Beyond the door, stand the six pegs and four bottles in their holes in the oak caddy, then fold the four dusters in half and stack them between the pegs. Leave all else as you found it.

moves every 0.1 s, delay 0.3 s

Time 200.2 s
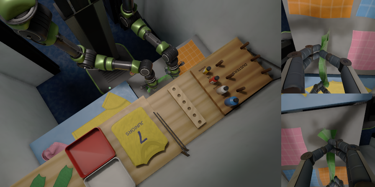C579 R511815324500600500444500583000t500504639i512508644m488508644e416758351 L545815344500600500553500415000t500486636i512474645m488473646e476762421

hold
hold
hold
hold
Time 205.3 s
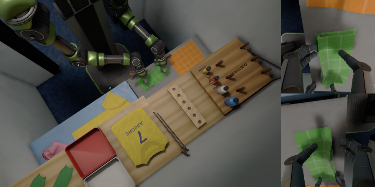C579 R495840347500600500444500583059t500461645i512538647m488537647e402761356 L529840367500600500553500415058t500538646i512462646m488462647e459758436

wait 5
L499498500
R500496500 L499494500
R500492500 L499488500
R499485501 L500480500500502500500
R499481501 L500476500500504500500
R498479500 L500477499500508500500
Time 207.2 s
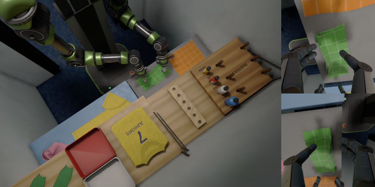C579 R492828345500600500444500583060t500461645i512538647m488538647e396762356 L530829365500600500527500404060t500539646i512462646m488462647e459759434

R484486489 L502492496500522500500
R485486489 L501493496500523500500
R485487489 L501495496500523500500
R485488488 L501497496500523500500
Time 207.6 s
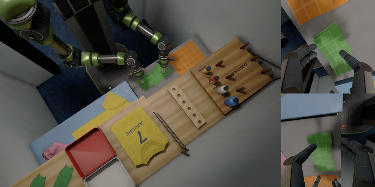C579 R488824341500600500444500583060t500461645i512538647m488538647e391762355 L531827363500600500502500400060t500539646i512462646m488462647e462760430

R484489488 L501499496500522500500
R483491487 L501499496500522500500
R483492487 L500500496500522501500
R482495486 L500500497500522501500
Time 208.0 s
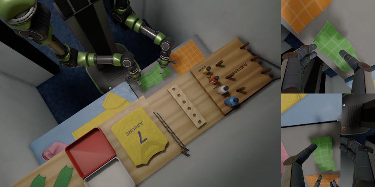C579 R483819337500600500444500583060t500461645i512538647m488538647e386762355 L532826362501600500476500403060t500539646i512462646m488462647e466761427

R483495486 L500501497500522500500
R482497485 L501501497500522500500
R483496485 L500501496500523500500
R483496485 L501500496500523500500
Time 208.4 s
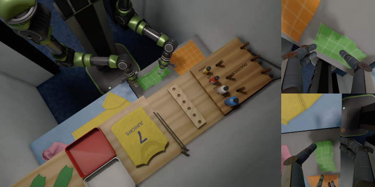C579 R478817332500600500444500583060t500461645i512538647m488538647e381762356 L532826361500600500452500412060t500539646i512462646m488462647e470762424

R483496486 L500500496500522500500
R485497488 L500500497500519500500
R488498491 L500500498501515501500
R493498494
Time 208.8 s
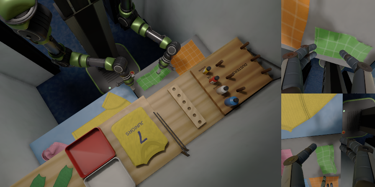C579 R472816327500600500444500583060t500461645i512538647m488538647e377761357 L533826359501600500431500428060t500539646i512462646m488462647e475762421

L500500500500504500500
hold
hold
L499499501500500500500
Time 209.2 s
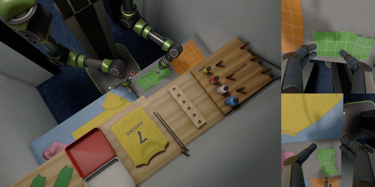C579 R469815324500600500444500583060t500461645i512538647m488538647e375761358 L533826358500600500420500440060t500539646i512462646m488462647e478762419

R499500501
hold
hold
R499500501
hold
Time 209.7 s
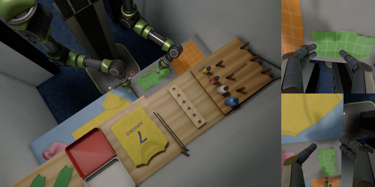C579 R469815324500600500444500583060t500461645i512538647m488538647e375761358 L533827358500600500420500440060t500539646i512462646m488462647e477762419

hold
L499505502t500499500i500501500m500501500
L499511504t500492498i500506499m500506499
L498520507t500497500i500503500m500503500
L498526509t500493499i500506500m500506499
L497530511t500484497i500513499m500513498
L497531511t500496500i500503500m500503500
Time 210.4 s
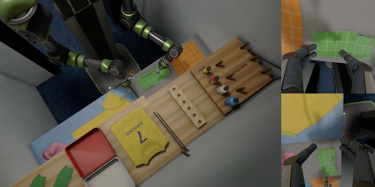C579 R469815324500600500444500583060t500461645i512538647m488538647e375761358 L533829359500600500420500440053t500535645i512465646m488465646e477762419

L497527510t500505501i500497500m500497501
L498521508i500494501
L498512505t500506501
hold
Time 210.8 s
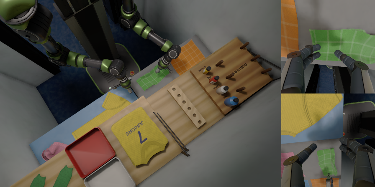C579 R469815324500600500444500583060t500461645i512538647m488538647e375761358 L532839362500600500420500440037t500526644i512472646m488472646e477762420

L499501501
hold
hold
hold
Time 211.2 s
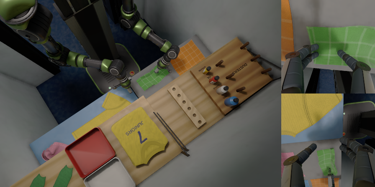C579 R469815324500600500444500583060t500461645i512538647m488538647e375761358 L532843364500600500420500440049t500534646i512467647m488468647e477762420

L499500500
L499501500
hold
hold
L500500501
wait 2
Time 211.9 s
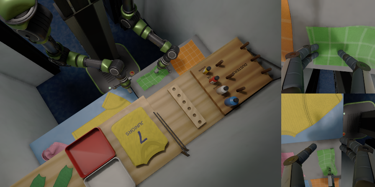C579 R469815324500600500444500583060t500461645i512538647m488538647e375761358 L532843363500600500420500440049t500534646i512467647m488468647e477762419

hold
Lt500496500i500504500m500504500
Lt500495500i500505500m500505500
Lt500495500i500505500m500505500
Lt500495500i500505500m500505500
Lt500495500i500505500m500505500
Lt500495500i500505500m500505500
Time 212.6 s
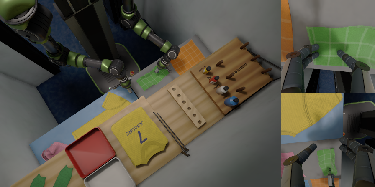C579 R469815324500600500444500583060t500461645i512538647m488538647e375761358 L532843364500600500420500440042t500530646i512471647m488471647e477762419

Lt500495500i500505500m500505500
Lt500495500i500505500m500505500
Lt500495500i500505500m500505500
Lt500495500i500505500m500505500
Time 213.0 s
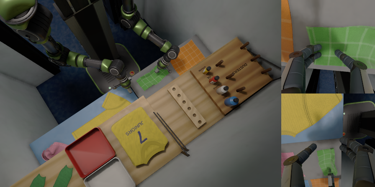C579 R469815324500600500444500583060t500461645i512538647m488538647e375761358 L532843364500600500420500440031t500525646i512476647m488477647e477762419

Lt500495500i500505500m500505500
Lt500495500i500505500m500505500
Lt500495500i500505500m500505500
Lt500495500i500505500m500505500
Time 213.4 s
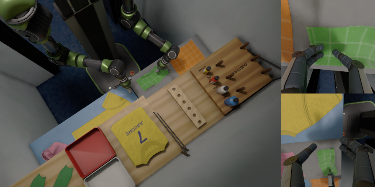C579 R469815324500600500444500583060t500461645i512538647m488538647e375761358 L532843364500600500420500440019t500518646i512482647m488483647e477762419

Lt500495500i500505500m500505500
Lt500495500i500506500m500505500
Lt500495500i500506500m500505500
L499500500t500495500i500506500m500505500
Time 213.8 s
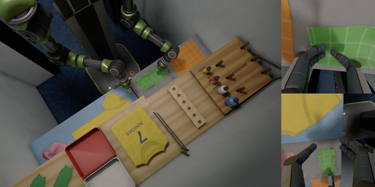C579 R469815324500600500444500583060t500461645i512538647m488538647e375761358 L532843364500600500420500440007t500512646i512488647m488488647e477762419

L499501500t500495500i500506500m500506500
Lt500494500i500506500m500506500
Lt500498499i500502499m500502499
L499501501t500488494i500510495m500510495
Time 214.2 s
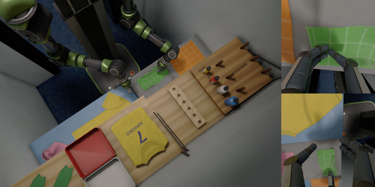C579 R469815324500600500444500583060t500461645i512538647m488538647e375761358 L532844364500600500420500440000t500506646i512495647m488494647e477762419

Lt500478487i500518490m500517491
Lt500473483i500522488m500522488
Lm500520489
Lt500477485
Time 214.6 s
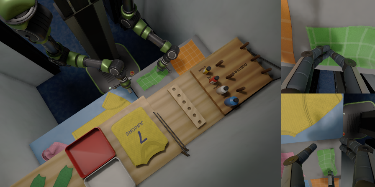C579 R469815324500600500444500583060t500461645i512538647m488538647e375761358 L532844363500600500420500440000t500502645i512498646m488497646e477762419

L499500501t500479486
hold
hold
hold
hold
L499500500
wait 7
L499495501t500484489i500514492m500514492
L499491501t500505499i500494499m500494499
L499490500t500524502i500471501m500471501
L499492500t500536502i500465501m500465501
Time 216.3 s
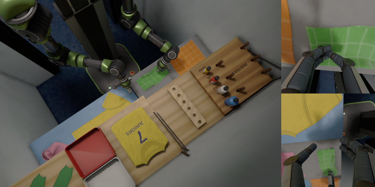C579 R469815324500600500444500583060t500461645i512538647m488538647e375761358 L532844364500600500420500440000t500500643i512500646m488499646e477762419

L498496499t500532502i500470501m500470501
L498498499t500519500
L498499499
L498499499m500498500
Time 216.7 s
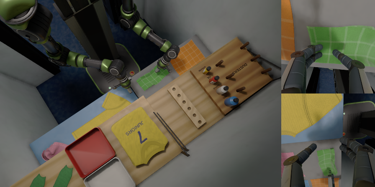C579 R469815324500600500444500583060t500461645i512538647m488538647e375761358 L532841363500600500420500440046t500531646i512469647m488468647e476762420

L497499499
hold
L497499499
hold
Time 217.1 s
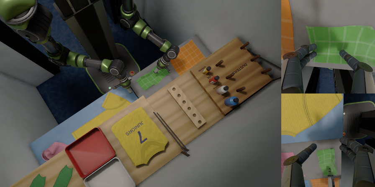C579 R469815324500600500444500583060t500461645i512538647m488538647e375761358 L531841363500600500420500440059t500539645i512462647m488462647e476762420

L498499499
L498499500
L497500499
hold
